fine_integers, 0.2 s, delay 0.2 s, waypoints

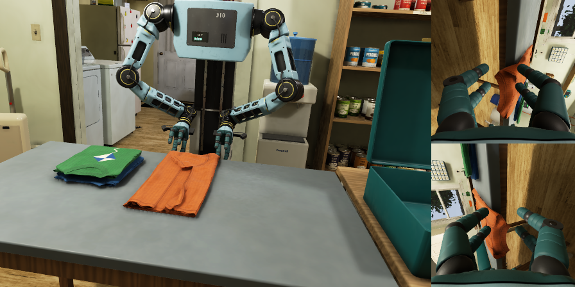R 255 -97 1, 91 0 -41, -41 0 -91, 45, tips 19 -31 131, 19 30 131, -19 30 131, -19 -30 131. L 256 90 1, 91 0 -41, 41 1 91, 45, tips 19 31 131, 19 -31 131, -19 -30 131, -19 30 131. Base. Camera 1447 208 413, -95 -11 -30, -14 99 6
25521,-9659,99,-15118,15199,-9779,4475,1855,-3057,13141,1857,3037,13105,-1857,3000,13123,-1857,-3043,13122,25582,8957,133,15086,15150,9714,4507,1861,3053,13111,1857,-3074,13127,-1857,-3043,13118,-1857,3043,13112,0,0,0

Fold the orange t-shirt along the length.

25635,-9646,-470,-14703,14775,-10146,4510,1855,-3075,13144,1857,3086,13115,-1857,3033,13128,-1857,-3091,13148,25771,8978,-485,14696,14715,10119,4490,1861,3011,13118,1857,-3106,13158,-1857,-3033,13168,-1857,3045,13147,11,-4,0
